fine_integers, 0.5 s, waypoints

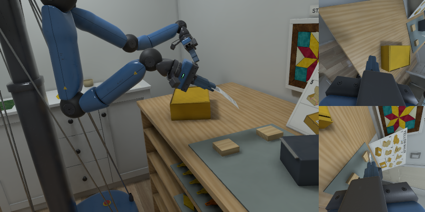R 503 -379 182, 82 -29 -50, 45 -21 87, 0. L 711 149 179, 11 -59 -80, -59 -69 42, 0. Base. Camera 101 -1099 419, 27 90 -33, 94 -32 -10
50329,-37859,18229,18185,12166,7564,26,71108,14928,17943,24337,-7487,3951,0,0,0,0

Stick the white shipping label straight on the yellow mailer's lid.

51106,-18653,17680,18255,11959,7556,17,71122,14922,17931,24336,-7486,3951,0,-14,-1,-5
